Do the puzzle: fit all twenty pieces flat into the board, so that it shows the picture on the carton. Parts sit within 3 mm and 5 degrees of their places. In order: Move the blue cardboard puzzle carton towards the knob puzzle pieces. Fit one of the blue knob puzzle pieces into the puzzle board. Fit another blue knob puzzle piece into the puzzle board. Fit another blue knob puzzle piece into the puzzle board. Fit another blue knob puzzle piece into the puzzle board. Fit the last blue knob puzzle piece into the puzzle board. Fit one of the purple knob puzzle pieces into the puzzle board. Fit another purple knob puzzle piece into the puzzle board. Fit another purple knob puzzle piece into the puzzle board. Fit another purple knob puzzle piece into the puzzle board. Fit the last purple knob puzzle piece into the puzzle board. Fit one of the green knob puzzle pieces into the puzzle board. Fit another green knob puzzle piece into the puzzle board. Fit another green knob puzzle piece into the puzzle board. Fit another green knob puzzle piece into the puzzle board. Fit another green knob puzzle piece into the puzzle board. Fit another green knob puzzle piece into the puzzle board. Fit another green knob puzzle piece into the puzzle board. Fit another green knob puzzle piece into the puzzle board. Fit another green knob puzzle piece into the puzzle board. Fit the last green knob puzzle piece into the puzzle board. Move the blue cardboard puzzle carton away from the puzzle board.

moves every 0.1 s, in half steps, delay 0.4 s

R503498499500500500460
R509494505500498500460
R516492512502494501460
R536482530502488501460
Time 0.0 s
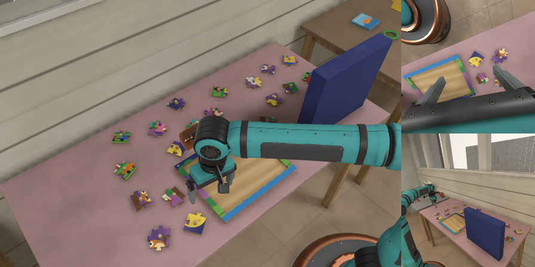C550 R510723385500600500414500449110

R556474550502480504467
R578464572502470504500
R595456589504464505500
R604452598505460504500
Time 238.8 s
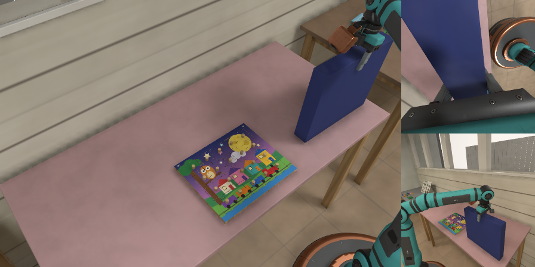C550 R634704503483598487560500420059

R499500497
R499504497
R499508497
R499508497
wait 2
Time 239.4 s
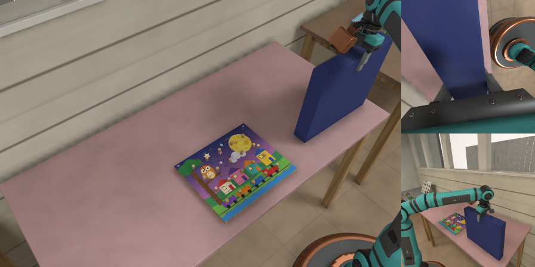C550 R634705503483598487560500420059

R499496497
hold
hold
hold
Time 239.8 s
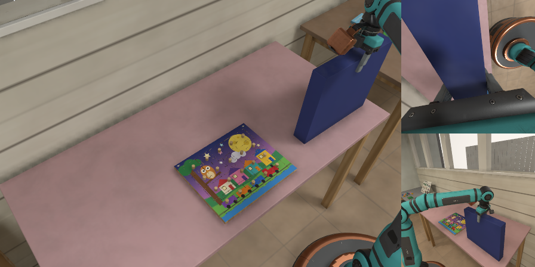C550 R634706503483598487560500420059

R499498497500500500533
hold
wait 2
R499496497
R501488498
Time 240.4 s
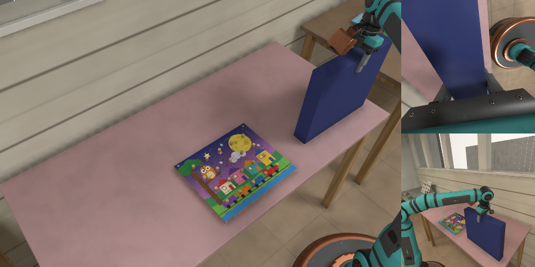C550 R634706503483598487560500420072

R504474501
R507450504
R510426507
R511418505
R506426502
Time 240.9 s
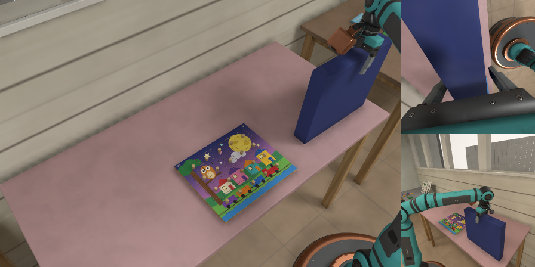C550 R634706503483598487560500420092

R494444494
R479462481501500498518
R454472461502500497500
R427476441
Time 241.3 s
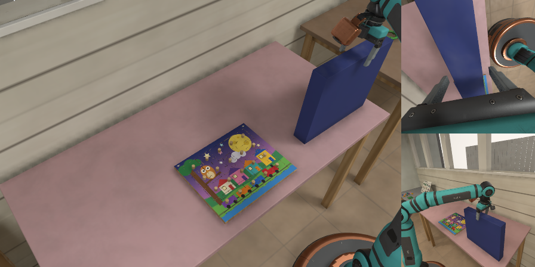C550 R635696504483598487560500420092

R400476423503502495500
R383476409503502495500
R373480402506502494500
R366486398506502494500
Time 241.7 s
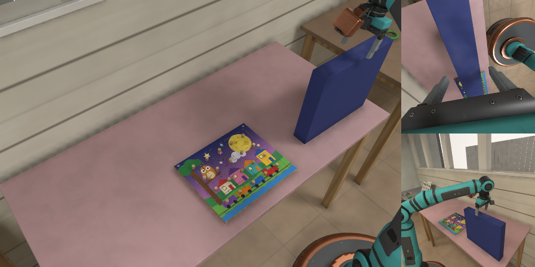C550 R633689503484598488560500420092

R365504400506502494500
R365522404506502494500
R367546411503500495500
R370564417503500495500
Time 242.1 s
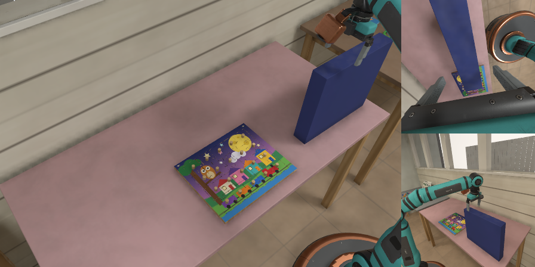C550 R615685489487599490559499419110

R373580424503500495500
R374590429506498495500
R376594433506498495500
R377598435506498495500
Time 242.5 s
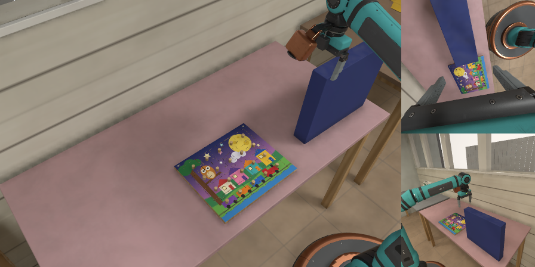C550 R593688474491599494558500418110

R377598436503498495500
R377598435503496495500
R384594439
R395588444503498500500
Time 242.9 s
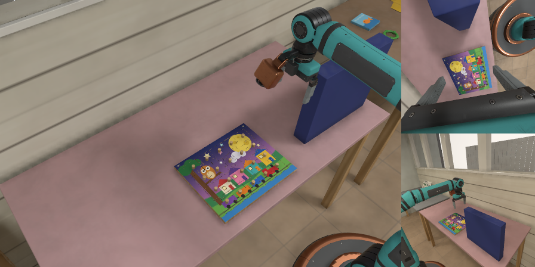C550 R573702462496600497558500419110

R419570455502498501500
R444548468
R468528483
R486514492500500500500
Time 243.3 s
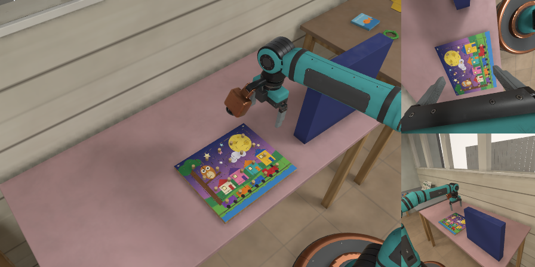C550 R552718452500600499560499420110

hold
hold
hold
hold
